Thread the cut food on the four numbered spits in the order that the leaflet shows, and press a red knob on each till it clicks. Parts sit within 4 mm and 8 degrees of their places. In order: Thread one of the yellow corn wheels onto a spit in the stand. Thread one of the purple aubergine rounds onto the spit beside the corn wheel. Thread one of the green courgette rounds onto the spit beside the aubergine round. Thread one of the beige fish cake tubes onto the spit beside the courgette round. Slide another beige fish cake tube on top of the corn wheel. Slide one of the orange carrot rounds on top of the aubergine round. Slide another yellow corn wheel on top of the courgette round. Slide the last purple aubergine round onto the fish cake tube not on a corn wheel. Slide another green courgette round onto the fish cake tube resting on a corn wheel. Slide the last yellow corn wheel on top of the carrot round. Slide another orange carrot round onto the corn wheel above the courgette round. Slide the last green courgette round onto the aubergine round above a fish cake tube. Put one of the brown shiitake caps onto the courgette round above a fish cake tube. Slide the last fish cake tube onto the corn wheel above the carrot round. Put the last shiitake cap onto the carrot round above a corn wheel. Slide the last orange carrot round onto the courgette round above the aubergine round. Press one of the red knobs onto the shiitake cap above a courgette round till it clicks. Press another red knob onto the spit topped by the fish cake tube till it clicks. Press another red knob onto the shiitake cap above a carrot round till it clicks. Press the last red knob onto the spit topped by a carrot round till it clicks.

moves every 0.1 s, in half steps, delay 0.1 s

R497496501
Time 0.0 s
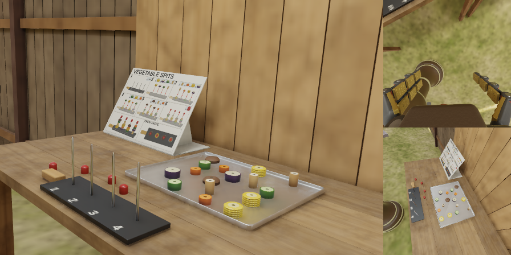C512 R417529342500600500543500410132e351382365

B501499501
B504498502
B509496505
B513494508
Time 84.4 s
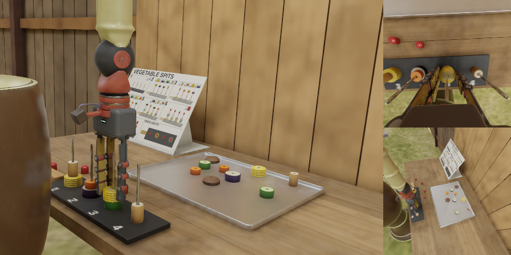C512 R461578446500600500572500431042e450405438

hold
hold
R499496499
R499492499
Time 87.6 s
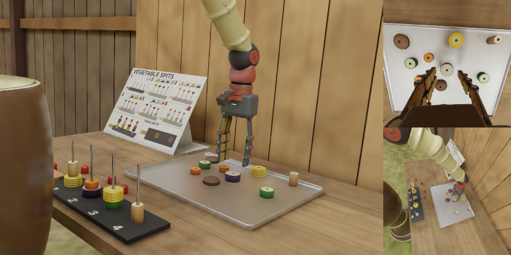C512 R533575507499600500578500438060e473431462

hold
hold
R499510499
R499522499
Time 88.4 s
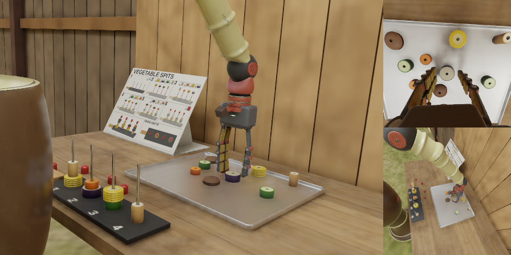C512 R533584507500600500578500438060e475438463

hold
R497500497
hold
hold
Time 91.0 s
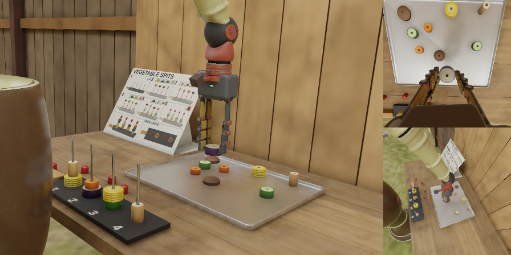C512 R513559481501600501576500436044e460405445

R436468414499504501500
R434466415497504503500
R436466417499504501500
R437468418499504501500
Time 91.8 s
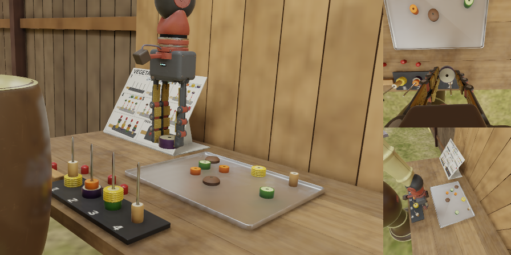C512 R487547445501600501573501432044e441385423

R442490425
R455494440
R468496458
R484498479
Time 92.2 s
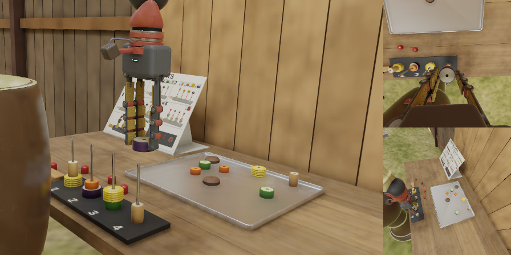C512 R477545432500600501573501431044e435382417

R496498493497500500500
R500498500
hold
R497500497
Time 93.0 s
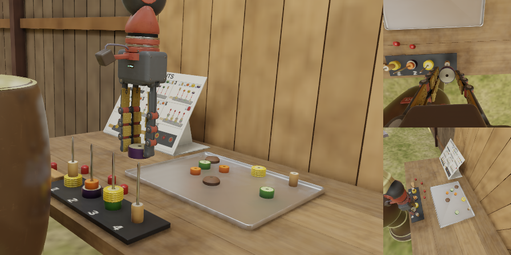C512 R477549431500600500573500431044e437384417

R499530499
R496534499
R497546497
R499556499
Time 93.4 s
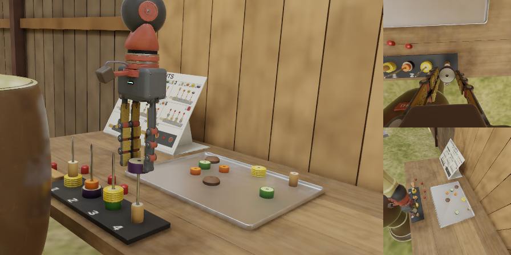C512 R477559431500600500573500431044e445391420

R500562500
R499558499
R496546499
R496532499
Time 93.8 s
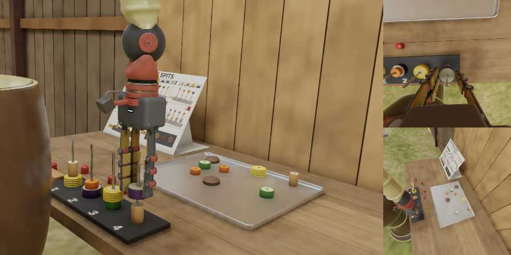C512 R477572431500600500573500431044e455401423

R496516499
hold
hold
hold
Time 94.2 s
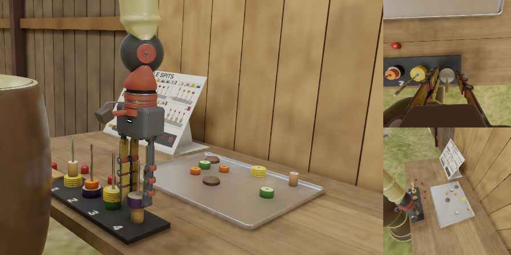C512 R477574431500600500573500431044e456403424

hold
hold
R499496501
hold
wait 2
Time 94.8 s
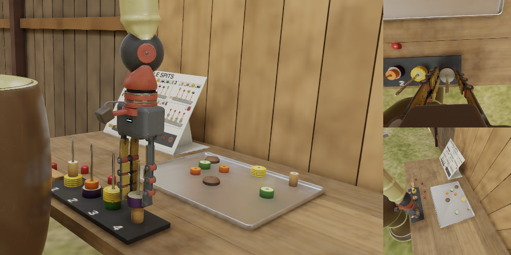C512 R477574431500600500573500431044e456403424

R499498499500500500514
R499498499500500500513
hold
hold
hold
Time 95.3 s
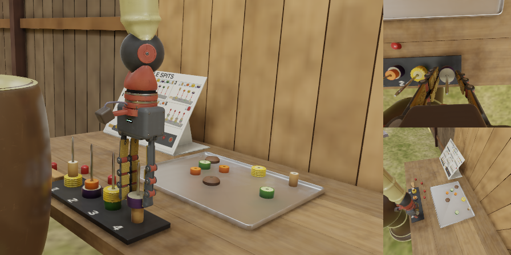C512 R477574431500600500573500431050e456403424

hold
R499484499
R497464500
R497436500
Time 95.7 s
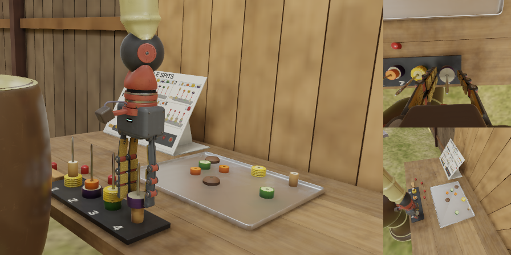C512 R477573431500600500573500431057e456402424

R497412500
R500398506
R505394515
R514418541
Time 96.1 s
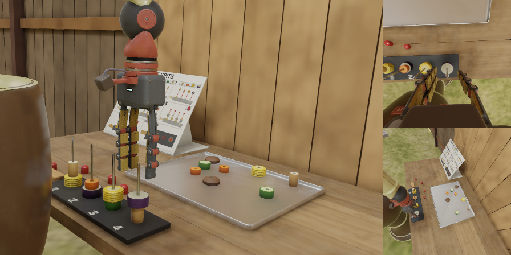C512 R477556431501600500573499431057e443389420

R527462573
R538500597500502503500
R542516604
R538522602501504501500
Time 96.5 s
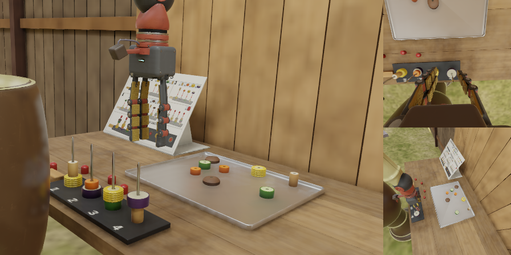C512 R483547448500600499572499431057e441386428

R535524600
R533524598503504500500
R536524598
R538524600501504499500
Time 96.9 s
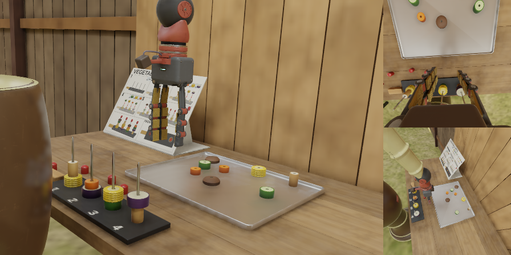C512 R490552467499600499570500429057e446392438

R538526602
R538526602503504500500
R538526600
R538524600504504498500
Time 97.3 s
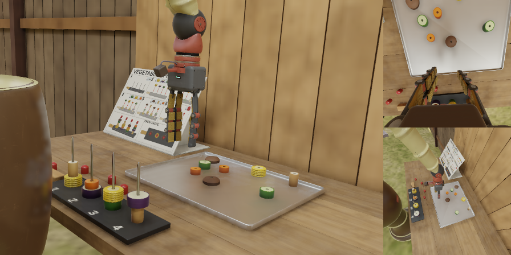C512 R499558491499600499568500427057e454405454

R538524600
R539524601
R538524600501502499500
R536528595
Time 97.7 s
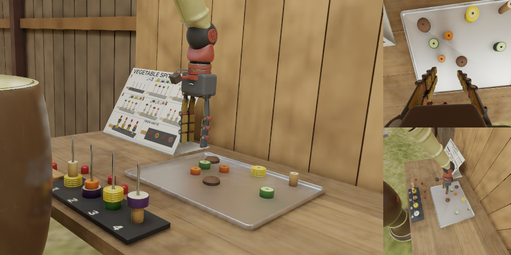C512 R506563510500600499567500426057e457414463

R535534588503502500500
R526538566
R514540535
R504530510
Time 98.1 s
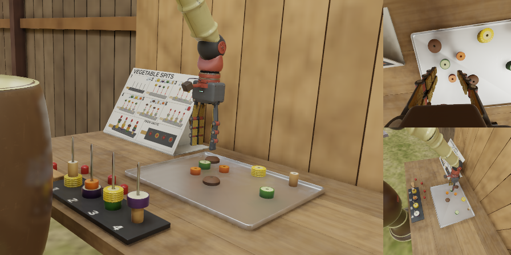C512 R513572530499600499566500425057e462431475

R500512497
hold
hold
hold
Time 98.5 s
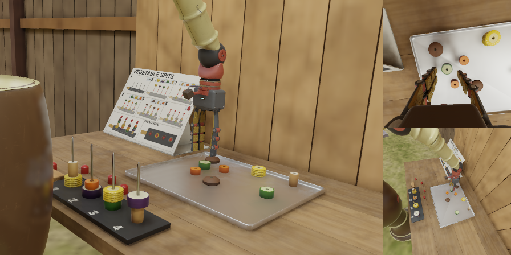C512 R513575531499600500566500425057e462432475

hold
hold
hold
R501496496
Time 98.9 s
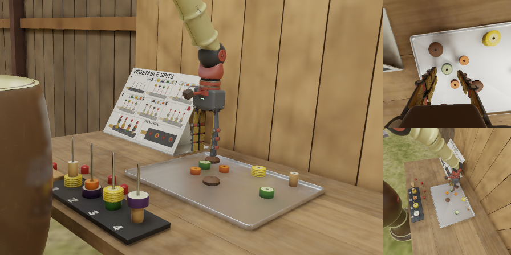C512 R513575531500600500566500425057e462432475

hold
R500498497
hold
R499498499500500500496
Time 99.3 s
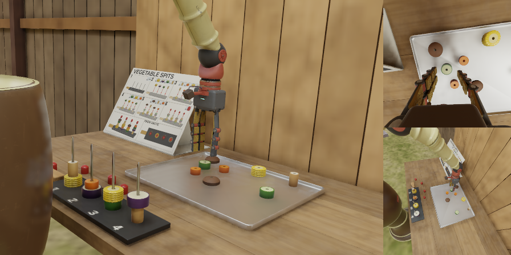C512 R514575531500600500566500425057e462432475

R500508500
R503520503501498499500
R501534501
R501538499
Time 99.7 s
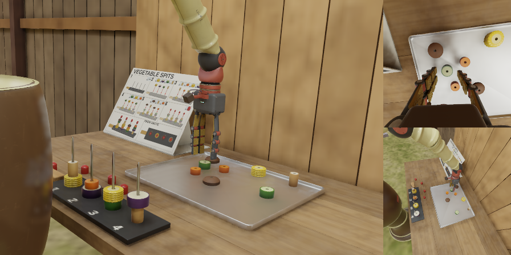C512 R514580531500600500567500426057e463436476

R500532497
R500522497
R500510497
hold
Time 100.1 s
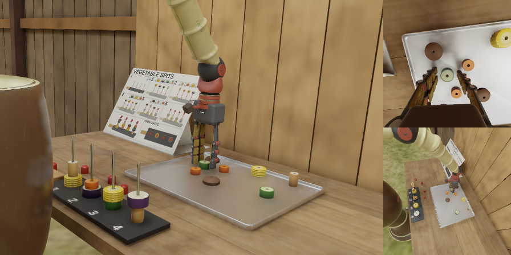C512 R514586531500600500567500426053e464440477

hold
hold
hold
R500496497500500500476
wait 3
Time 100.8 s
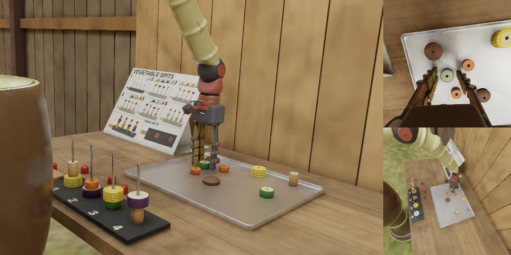C512 R514586531500600500567500426051e464440477

hold
hold
hold
hold
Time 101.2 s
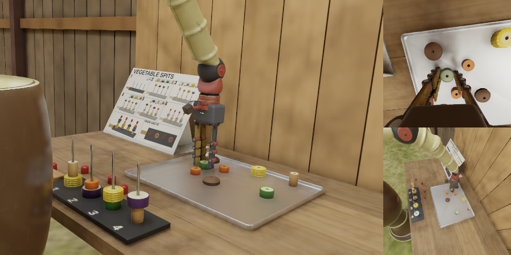C512 R514586531500600500567500426036e464440477

hold
R498496496500500500490
R500484497
R499462499
R494436494
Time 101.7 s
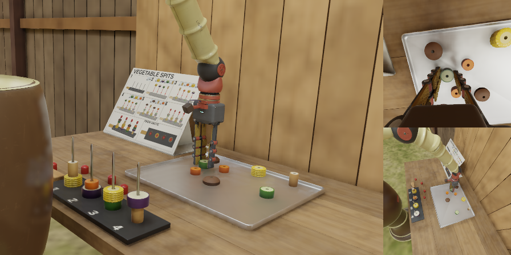C512 R514583531500600500567500426035e464438476

R481414485
R460414470
R434434453
R415456441
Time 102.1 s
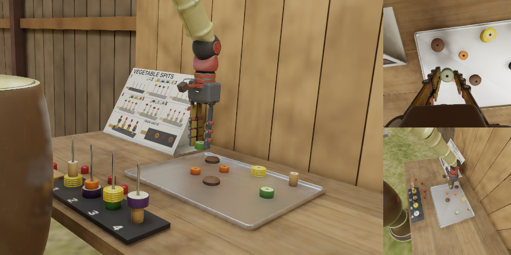C512 R508568527501600501567500425035e459425473

R411464440499498501500
R408466440499496501500
R408468440497496503500
R408468437
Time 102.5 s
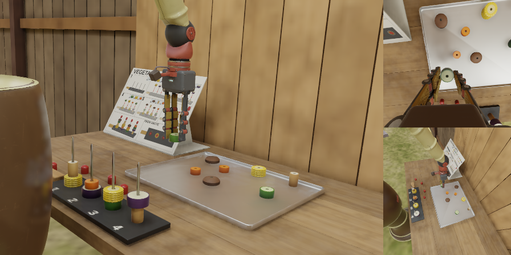C512 R489561515501600501568500427035e449410466

R408468437499496501500
R408468437499496501500
R409468438499496501500
R409468438
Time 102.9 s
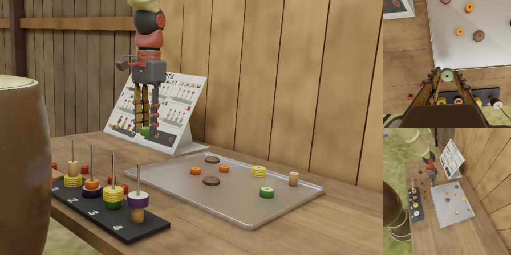C512 R469554502501600501570500428035e437398458

R411468437499496501500
R409470436
R408474437497496503500
R408480437
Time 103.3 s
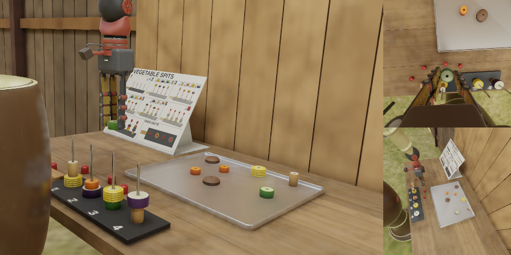C512 R448548487501600500572499430035e422386446

R411486440
R424492449500500503500
R444496460
R467498477
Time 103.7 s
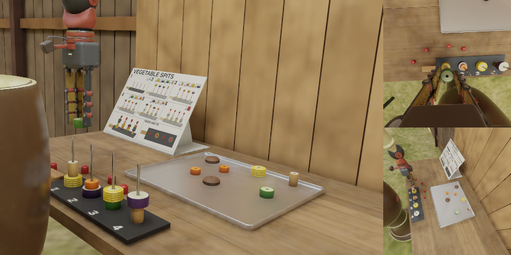C512 R432546477501600500572499431035e413381439

R487498490
hold
hold
hold
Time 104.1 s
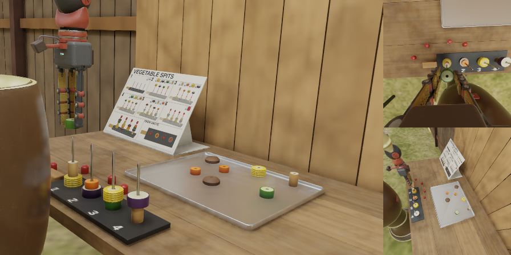C512 R430546476500600499572500431035e412381439

hold
R498496496
R498496496
R498496496
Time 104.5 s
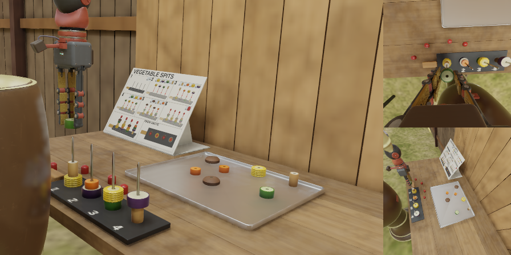C512 R430546476500600500572500431035e412381438

hold
hold
R500512497
R501526499
R500530500
